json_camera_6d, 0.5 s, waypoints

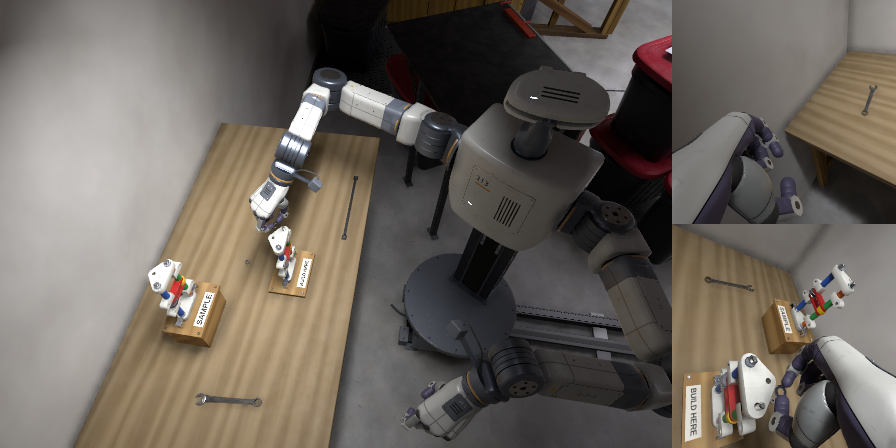R -162 3 1134, 3 56 83, -74 57 -36, 3, tips 18 33 106, 19 59 108, 7 44 68, -10 41 61, -22 40 55. L 154 343 822, -24 33 91, 71 -58 40, 14, tips 17 -26 107, 17 -68 108, 6 -43 74, -10 -40 66, -22 -39 60. Base. Camera 1157, -4 -56 -83
{"right": {"position": [-0.162, 0.003, 1.134], "rotation": [0.673, 0.598, -0.435, -0.739, 0.569, -0.361], "gripper": 0.003, "thumb": [0.018, 0.033, 0.106], "index": [0.019, 0.059, 0.108], "middle": [0.007, 0.044, 0.068], "ring": [-0.010, 0.041, 0.061], "little": [-0.022, 0.040, 0.055]}, "left": {"position": [0.154, 0.343, 0.822], "rotation": [-0.664, -0.742, 0.092, 0.707, -0.582, 0.402], "gripper": 0.014, "thumb": [0.017, -0.026, 0.107], "index": [0.017, -0.068, 0.108], "middle": [0.006, -0.043, 0.074], "ring": [-0.010, -0.040, 0.066], "little": [-0.022, -0.039, 0.060]}, "base": [0.000, 0.000, 0.000]}

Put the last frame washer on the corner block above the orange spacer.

{"right": {"position": [-0.142, 0.003, 1.143], "rotation": [0.652, 0.612, -0.448, -0.757, 0.556, -0.342], "gripper": 0.000, "thumb": [0.017, 0.035, 0.105], "index": [0.018, 0.056, 0.107], "middle": [0.007, 0.044, 0.068], "ring": [-0.010, 0.041, 0.061], "little": [-0.021, 0.041, 0.055]}, "left": {"position": [0.153, 0.343, 0.822], "rotation": [-0.664, -0.742, 0.093, 0.707, -0.582, 0.402], "gripper": 0.014, "thumb": [0.017, -0.026, 0.106], "index": [0.017, -0.068, 0.108], "middle": [0.006, -0.043, 0.074], "ring": [-0.010, -0.040, 0.066], "little": [-0.021, -0.039, 0.060]}, "base": [0.000, 0.000, 0.000]}
